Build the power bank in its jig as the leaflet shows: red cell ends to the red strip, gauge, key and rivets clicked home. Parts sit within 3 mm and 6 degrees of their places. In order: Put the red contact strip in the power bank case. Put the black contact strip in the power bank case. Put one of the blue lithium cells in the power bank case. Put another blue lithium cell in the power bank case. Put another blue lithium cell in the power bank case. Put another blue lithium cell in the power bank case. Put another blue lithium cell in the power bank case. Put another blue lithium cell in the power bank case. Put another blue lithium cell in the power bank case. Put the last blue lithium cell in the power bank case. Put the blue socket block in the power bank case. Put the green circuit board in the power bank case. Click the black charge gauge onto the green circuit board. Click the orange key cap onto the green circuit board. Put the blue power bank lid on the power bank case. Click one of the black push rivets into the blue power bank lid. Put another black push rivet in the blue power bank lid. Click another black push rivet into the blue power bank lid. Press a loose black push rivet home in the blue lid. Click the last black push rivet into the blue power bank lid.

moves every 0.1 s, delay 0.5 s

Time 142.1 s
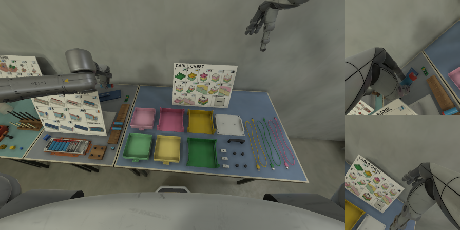C556 R575560375500600500502500600104t509490633i525612635m507613635r489613631e635540295 L412620380479598501501501400005t516465634i517436635m507451568r489454560e359554294

L453522463502471502500t500484495
L454523464502472503500t500484495
L456525465501473503500t500484495e497504491
L457527467501474503500t500483495
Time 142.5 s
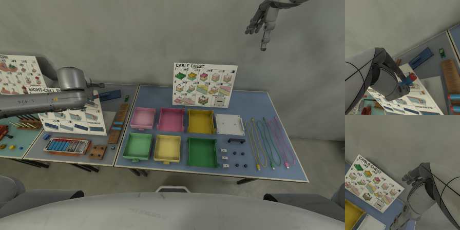C555 R575559375500600500502500600104t509490633i525612635m507613635r489613631e636539295 L392628366479598497541506409005t516465634i517436635m507451568r489454560e353554284

L459530469501475503500t500483495
L462533470500476503500t500483494
L466536473500479503500t500483494
L469539475500481503500t500483494
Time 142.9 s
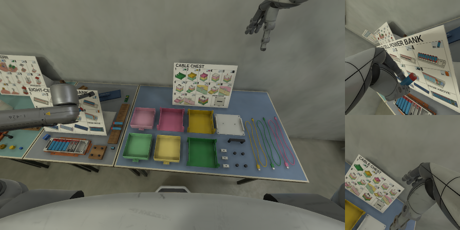C555 R575559375500600500502500600104t509490633i525612635m507613635r489613631e636539296 L372638350479597492574510434005t516465634i517436635m507451568r489454560e349556274

L473543478500483502500t500484495
L479545483500487502500t500484495e507528505
L485546487500491502500t500484495
L491544491501494501500t500483494
